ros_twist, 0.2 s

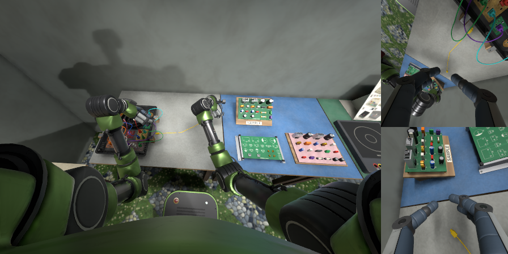R 648 -159 129, 20 -61 -77, -96 2 -26, 27, tips 0 -21 145, 12 17 147, -12 31 146. L 476 233 251, 15 -55 -82, 83 53 -20, 28, tips 0 21 146, 12 -17 146, -12 -31 146. Base. Camera 102 -1 802, 52 4 -85, 6 -100 0

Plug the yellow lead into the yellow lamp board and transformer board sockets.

right_twist: {linear: {x: 0.000, y: 0.007, z: 0.001}, angular: {x: 0.00, y: 0.00, z: 0.00}}
right_gripper: {position: 0.027}
right_thumb: {thumb_x: 0.000, thumb_y: 0.000, thumb_z: 0.000}
right_index: {index_x: 0.000, index_y: 0.000, index_z: 0.000}
right_middle: {middle_x: 0.000, middle_y: 0.000, middle_z: 0.000}
left_twist: {linear: {x: -0.001, y: 0.006, z: -0.001}, angular: {x: 0.00, y: 0.00, z: 0.00}}
left_gripper: {position: 0.028}
left_thumb: {thumb_x: 0.000, thumb_y: 0.000, thumb_z: 0.000}
left_index: {index_x: 0.000, index_y: 0.000, index_z: 0.000}
left_middle: {middle_x: 0.000, middle_y: 0.000, middle_z: 0.000}
cmd_vel: {linear: {x: 0.000, y: 0.007}, angular: {z: 0.00}}
